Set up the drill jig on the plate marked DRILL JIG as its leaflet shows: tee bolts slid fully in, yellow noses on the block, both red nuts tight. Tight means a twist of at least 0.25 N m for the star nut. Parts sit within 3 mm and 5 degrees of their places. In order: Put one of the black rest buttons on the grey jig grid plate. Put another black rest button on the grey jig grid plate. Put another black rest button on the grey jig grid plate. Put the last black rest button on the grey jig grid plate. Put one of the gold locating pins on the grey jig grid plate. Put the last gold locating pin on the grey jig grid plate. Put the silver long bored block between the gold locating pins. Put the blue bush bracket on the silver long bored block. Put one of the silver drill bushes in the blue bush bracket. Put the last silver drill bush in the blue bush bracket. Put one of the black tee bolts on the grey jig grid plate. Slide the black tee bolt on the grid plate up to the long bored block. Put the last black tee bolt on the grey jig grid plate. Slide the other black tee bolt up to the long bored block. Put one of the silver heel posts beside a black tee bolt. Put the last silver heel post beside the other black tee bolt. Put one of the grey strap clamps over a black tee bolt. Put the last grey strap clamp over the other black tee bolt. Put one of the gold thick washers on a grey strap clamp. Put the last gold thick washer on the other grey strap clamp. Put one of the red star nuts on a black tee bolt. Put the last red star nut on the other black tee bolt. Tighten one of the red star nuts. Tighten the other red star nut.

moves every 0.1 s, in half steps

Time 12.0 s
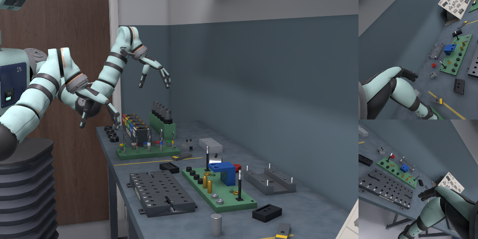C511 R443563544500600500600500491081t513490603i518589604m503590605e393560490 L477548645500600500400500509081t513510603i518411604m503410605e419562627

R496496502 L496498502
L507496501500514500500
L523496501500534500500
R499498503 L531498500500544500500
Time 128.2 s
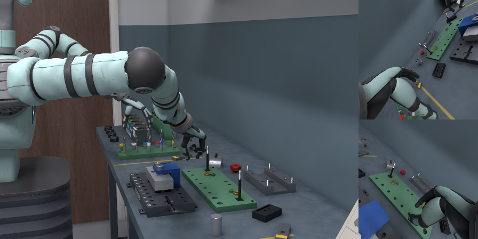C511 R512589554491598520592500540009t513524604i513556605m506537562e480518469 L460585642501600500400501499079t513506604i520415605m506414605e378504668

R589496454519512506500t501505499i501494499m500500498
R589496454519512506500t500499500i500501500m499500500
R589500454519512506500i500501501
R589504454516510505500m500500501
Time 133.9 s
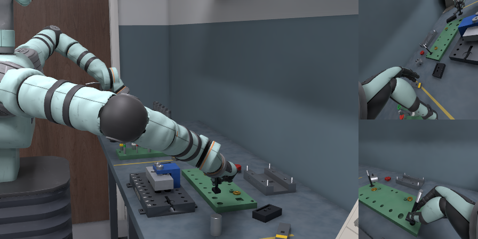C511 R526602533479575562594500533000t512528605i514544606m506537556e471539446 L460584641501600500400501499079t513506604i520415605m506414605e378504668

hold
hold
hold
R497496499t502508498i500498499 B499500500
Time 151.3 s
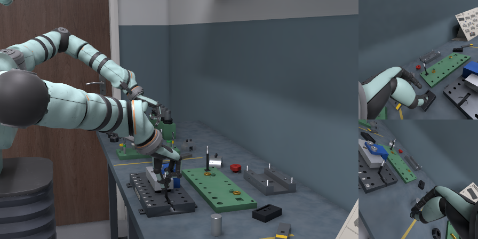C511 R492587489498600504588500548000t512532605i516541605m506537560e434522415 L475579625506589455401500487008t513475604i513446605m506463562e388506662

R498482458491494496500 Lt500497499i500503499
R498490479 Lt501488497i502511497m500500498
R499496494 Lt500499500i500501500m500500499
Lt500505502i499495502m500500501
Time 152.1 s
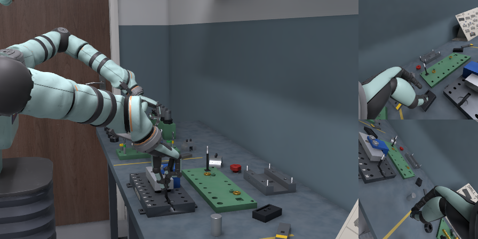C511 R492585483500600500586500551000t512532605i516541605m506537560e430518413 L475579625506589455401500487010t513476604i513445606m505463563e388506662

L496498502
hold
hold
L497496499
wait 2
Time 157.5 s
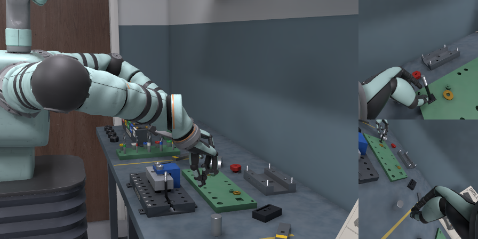C511 R513585488500600500587500550000t512532605i516541605m506537560e451518419 L523607615512589457404500473010t513477604i513445606m505463563e437530654

L502522487500498500500
L499516489
L498512492
L498506496
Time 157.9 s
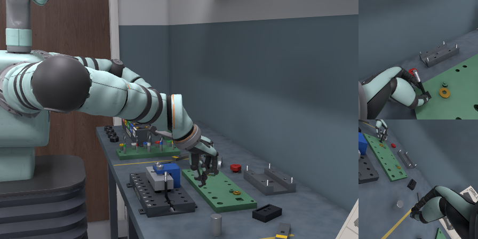C511 R513585488500600500587500550000t512532605i516541605m506537560e451518419 L524612612512589457404500472010t513477604i513445606m505463563e438535652

hold
hold
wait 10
Lt500496500i500505500
Lt500495500i500506500
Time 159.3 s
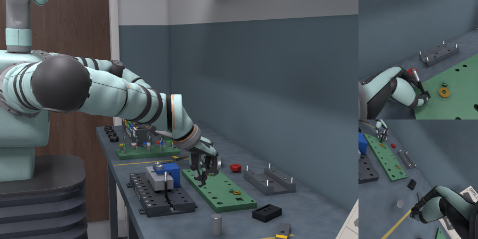C511 R513585488500600500587500550000t512532605i516541605m506537560e451518419 L524612612513589457404500472009t513476604i513446606m505463563e438535652

Li500506499
Lt500496500i501507500
Lt500496500
Li501506500
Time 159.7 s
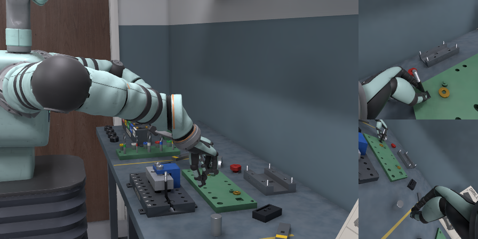C511 R513585488500600500587500550000t512532605i516541605m506537560e451518419 L524612612513589457404500472000t513471604i513453606m505463563e438535652

Lt500499500i501503499
Lt500497499i501507498m500500499
Lt500495498i501508497m500500497
Lt501493498
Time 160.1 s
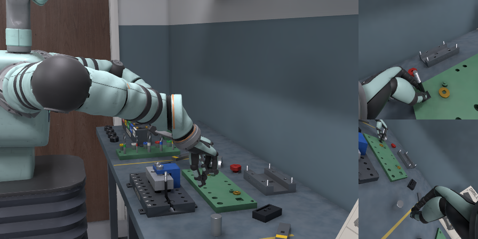C511 R513585488500600500587500550000t512532605i516541605m506537560e451518419 L524612612513589457404500472000t513471604i514455606m505463561e438535652

Lm500500497
Lt500496499i500504499m500500499
Lt500499500i500501500m500500501
Lt500501500i500499500m500500502
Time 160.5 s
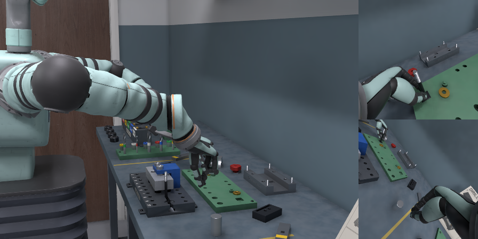C511 R513585488500600500587500550000t512532605i516541605m506537560e451518419 L524612612513589457404500472000t513471604i513454606m505463559e438535652

Lt500502500
Lt500503500i500498500
Lt500503500i500498500
Lt500507500i499490499
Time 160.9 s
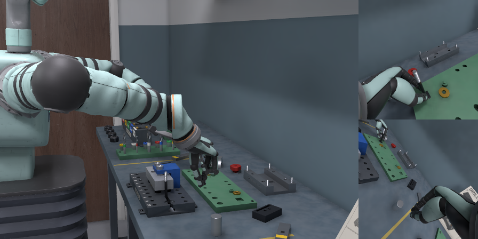C511 R513585488500600500587500550000t512532605i516541605m506537560e451518419 L524612612513589457404500472004t513474605i513452606m505463561e438535652

Lt500505500i499492499m500500501
Lt500502500
Li500498500
hold
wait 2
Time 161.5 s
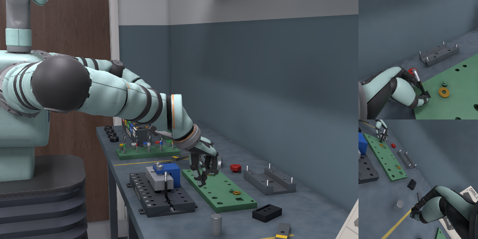C511 R513585488500600500587500550000t512532605i516541605m506537560e451518419 L524612612513589457404500472011t513477605i513444605m505463562e438535652

hold
hold
hold
hold
hold
hold
hold
hold
hold
hold
L497496499
L496494497
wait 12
Lt500494500i500505500
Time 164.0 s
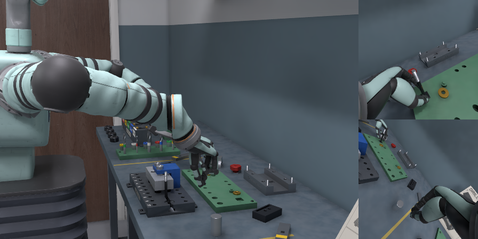C511 R513585488500600500587500550000t512532605i516541605m506537560e451518419 L524612612513589457404500472011t513477605i513444605m505463562e438535652

hold
Li500505500
Lt500495500i500505500
Lt500495500i501505500
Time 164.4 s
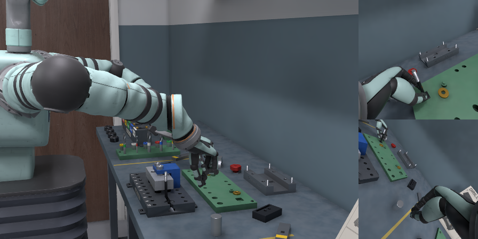C511 R513585488500600500587500550000t512532605i516541605m506537560e451518419 L524612612513589457404500472002t513471605i513450606m505463562e438535652

Lt500495500i501505500
Lt500499499i500502499
Lt501495498i501506498m500500499
Lm500500497
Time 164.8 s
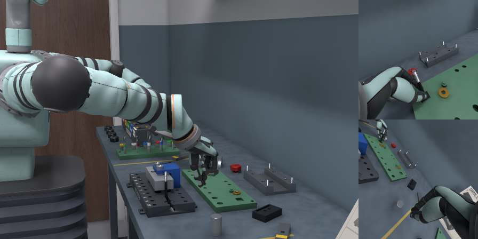C511 R513585488500600500587500550000t512532605i516541605m506537560e451518419 L524612612513589457404500472000t513470605i513452606m505463562e438535652

Lt501494498i501506498
L497496499m500500497
Lm500500497
hold
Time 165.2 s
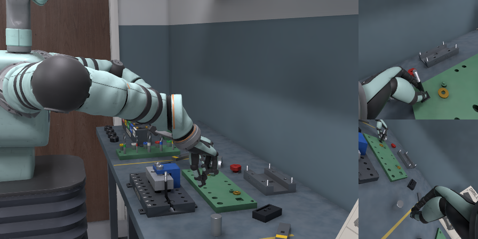C511 R513585488500600500587500550000t512532605i516541605m506537560e451518419 L524612612513589457404500472000t513469604i514453605m505463558e438535652

hold
Li501505499m500500499
Lt500498499i500502499
Lt500501500i500500499m500500501
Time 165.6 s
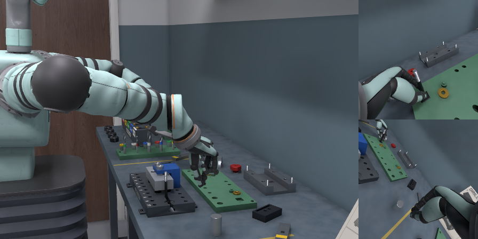C511 R513585488500600500587500550000t512532605i516541605m506537560e451518419 L524612612513589457404500472000t513470604i513452605m505463556e438535652

Li500499500m500500501
Lt500502500i500498500
Lt500502500i499498500
Lt500504500i499496500
